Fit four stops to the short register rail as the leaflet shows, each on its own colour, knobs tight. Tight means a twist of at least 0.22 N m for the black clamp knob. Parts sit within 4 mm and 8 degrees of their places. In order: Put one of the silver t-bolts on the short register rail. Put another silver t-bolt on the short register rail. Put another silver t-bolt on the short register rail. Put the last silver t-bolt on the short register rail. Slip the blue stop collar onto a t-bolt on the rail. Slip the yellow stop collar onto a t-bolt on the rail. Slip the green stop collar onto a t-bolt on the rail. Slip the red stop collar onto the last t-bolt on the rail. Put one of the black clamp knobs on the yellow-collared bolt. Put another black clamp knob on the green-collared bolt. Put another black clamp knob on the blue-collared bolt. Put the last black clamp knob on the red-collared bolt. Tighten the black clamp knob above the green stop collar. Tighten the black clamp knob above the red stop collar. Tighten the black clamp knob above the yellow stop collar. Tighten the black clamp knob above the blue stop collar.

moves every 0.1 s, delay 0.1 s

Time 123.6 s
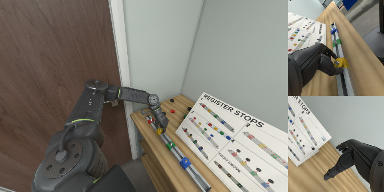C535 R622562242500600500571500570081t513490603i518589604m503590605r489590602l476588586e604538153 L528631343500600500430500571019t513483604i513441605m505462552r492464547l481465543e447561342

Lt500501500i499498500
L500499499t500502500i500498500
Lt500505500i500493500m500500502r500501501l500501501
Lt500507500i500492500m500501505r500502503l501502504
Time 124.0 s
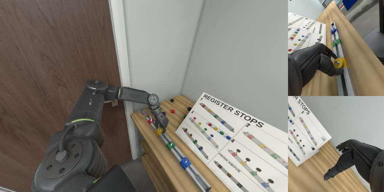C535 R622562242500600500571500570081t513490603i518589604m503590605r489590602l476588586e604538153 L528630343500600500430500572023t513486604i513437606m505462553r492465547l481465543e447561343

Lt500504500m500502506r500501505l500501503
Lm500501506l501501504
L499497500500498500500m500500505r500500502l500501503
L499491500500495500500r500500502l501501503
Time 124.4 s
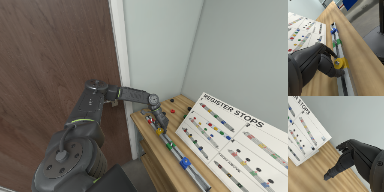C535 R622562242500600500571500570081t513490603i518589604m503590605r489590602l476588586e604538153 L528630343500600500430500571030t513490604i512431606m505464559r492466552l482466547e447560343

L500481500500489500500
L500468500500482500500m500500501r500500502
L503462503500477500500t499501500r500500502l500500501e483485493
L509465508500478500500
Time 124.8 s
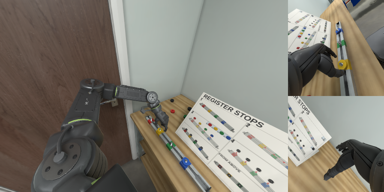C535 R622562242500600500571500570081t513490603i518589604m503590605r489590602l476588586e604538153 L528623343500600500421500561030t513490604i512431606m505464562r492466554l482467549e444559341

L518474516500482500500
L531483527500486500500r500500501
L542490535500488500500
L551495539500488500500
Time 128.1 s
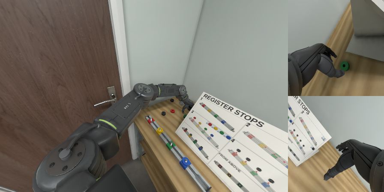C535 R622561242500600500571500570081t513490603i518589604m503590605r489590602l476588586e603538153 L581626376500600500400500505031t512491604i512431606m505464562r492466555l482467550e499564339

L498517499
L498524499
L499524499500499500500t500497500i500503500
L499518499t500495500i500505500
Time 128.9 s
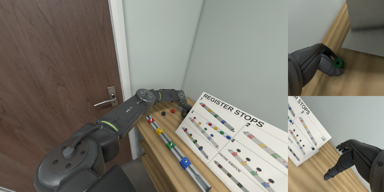C535 R622561242500600500571500570081t513490603i518589604m503590605r489590602l476588586e603538153 L581635376500600499400500504022t512485604i512437606m505464562r492466555l482467550e501571337

Lt500496500i500506500
Lt500496500i500507500
Li501505499
Lt501492498i502509497m500500498r500500498l500500498
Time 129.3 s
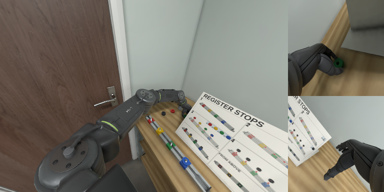C535 R622561242500600500571500570081t513490603i518589604m503590605r489590602l476588586e604538153 L581635376500600500400500504018t512483605i512441606m505464562r492466555l482467550e501571337

Lt501487497i502512496m500500497
L499495499500502500500r500500497l501500498
L499487499500504500500t501487497i501512497m500500497l501499498
L498472499500509500500m500500497r500500498
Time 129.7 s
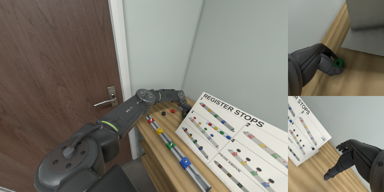C535 R622561242500600500571500570081t513490603i518589604m503590605r489590602l476588586e603538153 L581635376500600500400500505017t513482604i513443605m506464559r492466553l482467548e501570337

L497455499500514500500r500500498l500500498
L491448496500516500500m500500497r500500498l500500498e495475504
L482450492500513500500e479469511
Re500497501 L468461486500508500500m500500497r500500498l500500498e456468517
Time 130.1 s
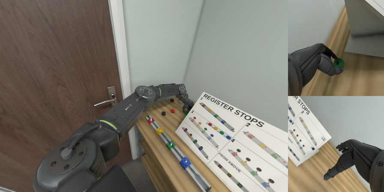C535 R622561242500600500571500570081t513490603i518589604m503590605r489590602l476588586e603537152 L580621376500600500402500520016t513482604i512442605m506464556r492466551l482467545e498563339

L453472480e436469519
L441482472
L435487464m500499499r499499498l500499499
L438493455
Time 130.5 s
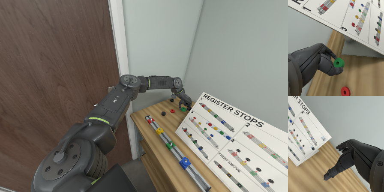C535 R622561242500600500571500570081t513490603i518589604m503590605r489590602l476588586e603537152 L568612371500600501403500525016t513482604i512442605m506464553r492466549l482467544e481554344

L446498445499502500500e434491497
L458504436499503500500e448493494
L469508429e464495494
L478511428498502500500e476496495
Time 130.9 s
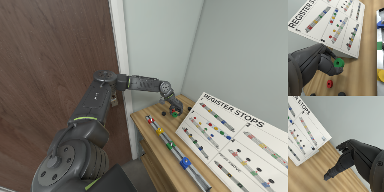C535 R622561242500600500571500570081t513490603i518589604m503590605r489590602l476588586e604537153 L548611351500600501404500526017t513482604i512442605m506463553r491465547l482466543e455550344

L483511430e485495496
L487510440e491500498
L490507455e495504499
L494505470499499500500e498507500
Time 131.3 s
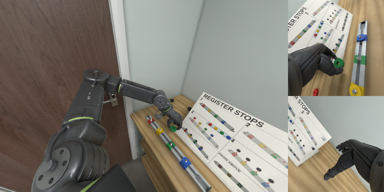C535 R622561243500600500571500570081t513490603i518589604m503590605r489590602l476588586e604537153 L543615330500600501404500527017t513482604i512442605m506463553r491465547l482466543e450549343

L496503483
L498502491
hold
L499500498
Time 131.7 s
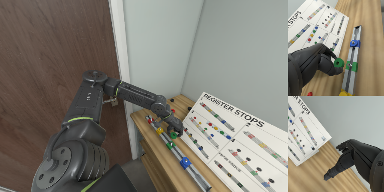C535 R622561243500600500571500570081t513490603i518589604m503590605r489590602l476588586e604537153 L542616324500600500404500527017t513482604i512442605m506463553r491465547l482466543e449550343

hold
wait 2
Lt499488498r500499499l500499499
hold
hold
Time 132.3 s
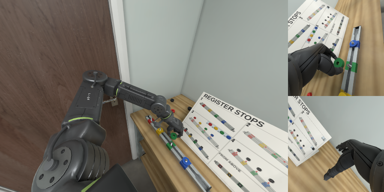C535 R622561243500600500571500570081t513490603i518589604m503590605r489590602l476588586e604537153 L542616324500600500404500527017t513482604i512442605m506463553r491465547l482465543e449550343

L498505497
L497511494
L496514493
L496514493t502488497r500499500
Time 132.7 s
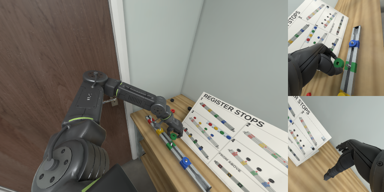C535 R622561243500600500571500570081t513490603i518589604m503590605r489590602l476588586e604537153 L541618323500600500404500527017t511482604i512443605m506463553r491464547l482465542e450551343

L497511495
L498510496
L498509497
L498509498
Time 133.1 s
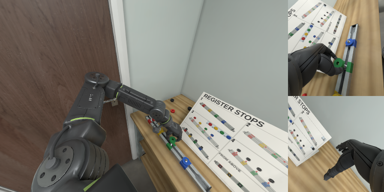C535 R622561243500600500571500570081t513490603i518589604m503590605r489590602l476588586e604537153 L540622321500600500404500526017t512482604i512443605m506463553r491464547l482465542e450553343

L499508498
L499507499
hold
L499502500
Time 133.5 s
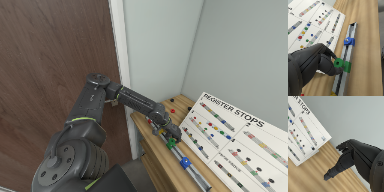C535 R622561243500600500571500570081t513490603i518589604m503590605r489590602l476588586e604537153 L540625321500600500404500527017t512482604i512443605m506463553r491464547l482465542e451554343

hold
L499500499
hold
hold
L499504499
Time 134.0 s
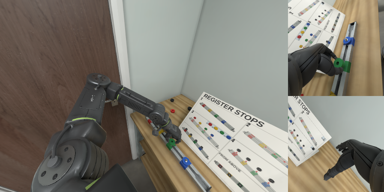C535 R622561243500600500571500570081t513490603i518589604m503590605r489590602l476588586e604537153 L540625321500600500404500527017t512482604i512442605m506463553r491464547l482465542e451554343

L499509499
L499512499
L499512500t500491498i501509498
Lt500497500i501503500
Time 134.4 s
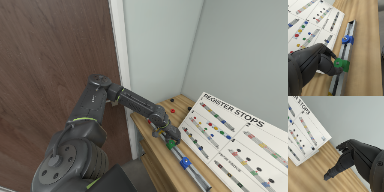C535 R622561243500600500571500570081t513490603i518589604m503590605r489590602l476588586e604537153 L540629321500600500404500527017t512482604i512442605m506463553r491464547l482465542e452555344

Lt500501500i500499500
L500500499t500501500i500499500
L500499499t500502500i500498500
Lt500502500i500498500
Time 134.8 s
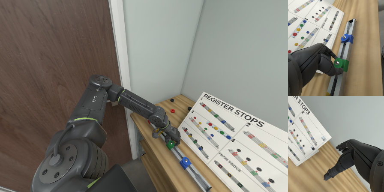C535 R622561243500600500571500570081t513490603i518589604m503590605r489590602l476588586e604537153 L540630321500600500404500527020t512484604i512440606m506463553r491464547l482465542e452556344

Lt500505500i500493500m500500501r500501501l500501501
Lt500506500i500492500m500501505l501502502
Lt500504500m500502506r500502505l500501503
Lm500501506r500501504l501502504
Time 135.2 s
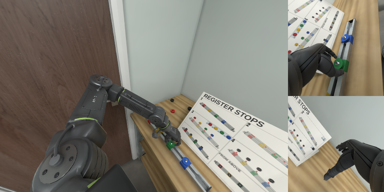C535 R622561243500600500571500570081t513490603i518589604m503590605r489590602l476588586e604537153 L540630321500600500404500527029t512489604i512433606m506464557r492465549l482466544e452556344

Lm500500505l500501505
L499495500500498500500r500500504
L499488500500494500500m500499502r500501504
L499477500500487500500t500501500i500499500r500501503l501500502
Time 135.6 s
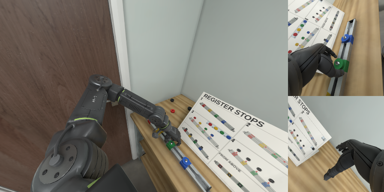C535 R622561243500600500571500570081t513490603i518589604m503590605r489590602l476588586e604537153 L540629321500600500403500525029t512490604i512432606m506464562r492466553l482467549e452555344

L500465501500480500500e490490497
L501461508500478500500e489487497
L502466518500481500500
L505476533500488500500
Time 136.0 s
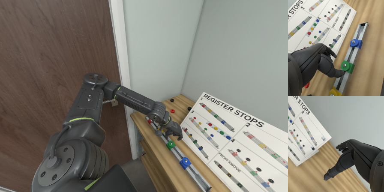C535 R622561243500600500571500570081t513490603i518589604m503590605r489590602l476588586e604537153 L541618324500600500400500502031t512491604i512431606m506463562r492467555l482467550e448553343

L509485550500493500500
L513491564
L517495572500498500500
L520498575
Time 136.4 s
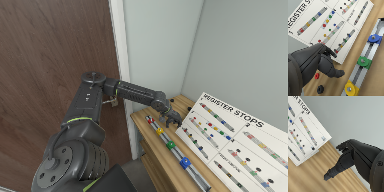C535 R622561243500600500571500570081t513490603i518589604m503590605r489590602l476588586e604537153 L544614339499600499400499496031t512491604i512431606m506463562r492467555l482467550e448551342

L522500575501498500500
L523503575e540507507
L524504574502497499500e545509506
L523504571501497499500
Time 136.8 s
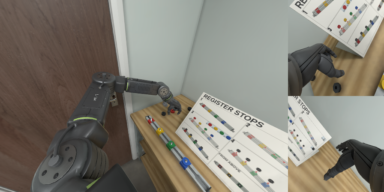C535 R622561242500600500571500570081t513490603i518589604m503590605r489590602l476588586e604537153 L553614368499600499400499493031t512491604i512431606m506463562r492467555l482467550e461553345

L521504566501496499500
L516509554
L512519539502497500500
L507526524502498500500
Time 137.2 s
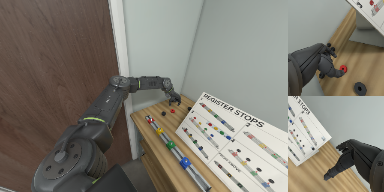C535 R622561242500600500571500570081t513490603i518589604m503590605r489590602l476588586e603537152 L559617388500600498401500490031t512491604i512431606m506463562r492467555l482467550e477559345

L503527513
L501523505
L500515501
L499508499
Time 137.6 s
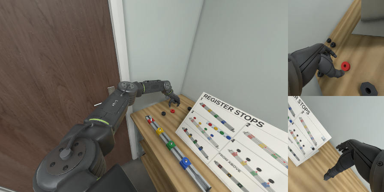C535 R622561242500600500571500570081t513490603i518589604m503590605r489590602l476588586e603537152 L560625391500600499401500489031t512491604i512431606m506463562r492467555l482467550e481565344

L499503499
hold
hold
hold
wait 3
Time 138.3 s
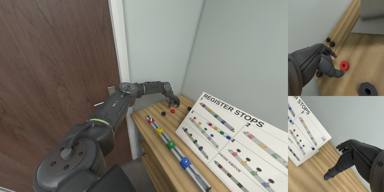C535 R622561242500600500571500570081t513490603i518589604m503590605r489590602l476588586e603537152 L560626391500600500401500489031t512491604i512431606m506463562r492467555l482467550e482565344

L499508499
L499518500
L499524500
L499524500t500497500i500503500
L499518499t500494500i500505500
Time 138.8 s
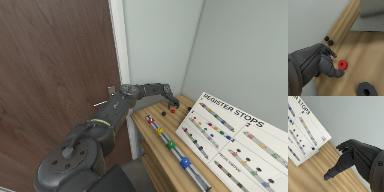C535 R622561242500600500571500570081t513490603i518589604m503590605r489590602l476588586e603537152 L560632392500600500401500489031t512491604i512431606m506463562r492467555l482467550e483569343

L499511499
Lt500495500i500505500
Lt500496500i500506500
Lt500496500i500506500
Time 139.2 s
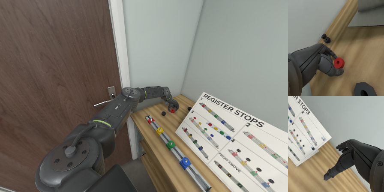C535 R622561242500600500571500570081t513490603i518589604m503590605r489590602l476588586e603537152 L560636392500600500401500489022t512484604i512437606m506463562r492467555l482467550e484571343

Lt500496500i500506500
Lt500496500i500507500
Lt501497500i501505499
Lt501493499i502509498m500500498r500499499l500500498
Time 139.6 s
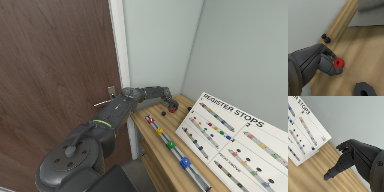C535 R622561242500600500571500570081t513490603i518589604m503590605r489590602l476588586e603537152 L560636392500600500401500489018t512483605i512442606m506463562r492467555l482467550e484571343

Lt501487497i502512496m500500497r500500497
L499495499500502500500
L499487499500505500500t501486497i501513497m500500497r500500498l501500498e504493500
L499472499500511500500r500500498e508488501
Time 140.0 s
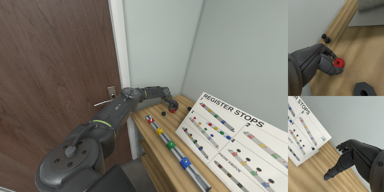C535 R622561242500600500571500570081t513490603i518589604m503590605r489590602l476588586e603537152 L560635391500600500401500490016t513482604i513443605m506463559r492467553l482467548e484571343

L499456499500518500500i502513497m500500497r500500498l501500498e512483499
L496449496500523500500
L491453492500523499500m500500497r500500498l500500498
L481466486500522500500
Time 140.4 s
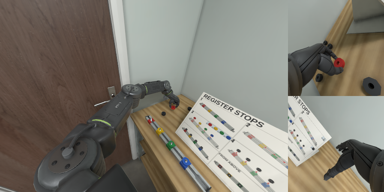C535 R622561242500600500571500570081t513490603i518589604m503590605r489590602l476588586e603537152 L559622391500600500401500510016t513482604i513443606m506463556r492467551l483467546e486565343

L470480479499521500500
L459489471499522500500m500499498r500499498l500499499
L450495465499524500500e444494504
L444497462499525500500e442493501
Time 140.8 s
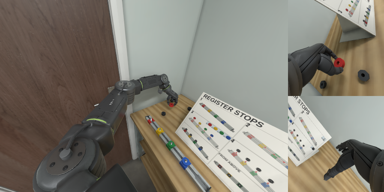C535 R622561242500600500571500570081t513490603i518589604m503590605r489590602l476588586e603537152 L550615384500600500406500535017t513482604i513443606m506463554r492466549l482467544e472562345

L442498462499527500500
L442501464499527500500r499499499l500499499
L444503468499526500500
L452505474499523501500
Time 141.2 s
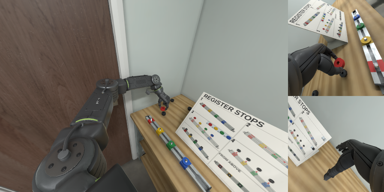C535 R622561242500600500571500570081t513490603i518589604m503590605r489590602l476588586e604537153 L531614372501600501421500562017t513482604i513443606m506462553r492465548l482466544e454561344

L463506481499517501500
L476505488499512501500
L486503493r500499499
L493501496
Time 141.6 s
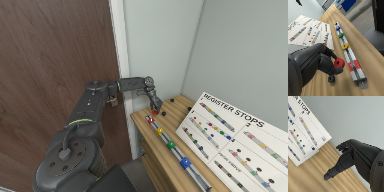C535 R622561242500600500571500570081t513490603i518589604m503590605r489590602l476588586e604537153 L519616366500600500435500576017t513482604i513443606m506462553r491465547l482465543e448562343

hold
L498500498500501500500
hold
L499500499
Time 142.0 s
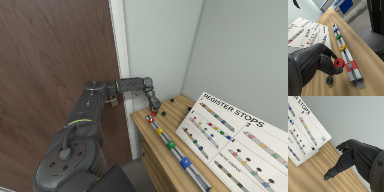C535 R622561242500600500571500570081t513490603i518589604m503590605r489590602l476588586e604537153 L518616366500600500436500577017t513482604i513443606m506462553r491464547l482465543e447562342

hold
hold
hold
hold
hold
L500499499
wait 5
L497506498
L495511497
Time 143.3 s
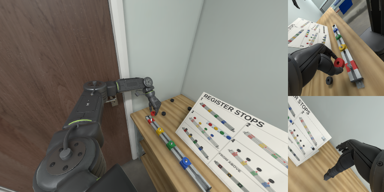C535 R622561242500600500571500570081t513490603i518589604m503590605r489590602l476588586e604537153 L518616366500600500436500577017t513482604i513443606m506462553r491464547l482465543e447562342

L494514497
L495512498
L496511498
L496510498
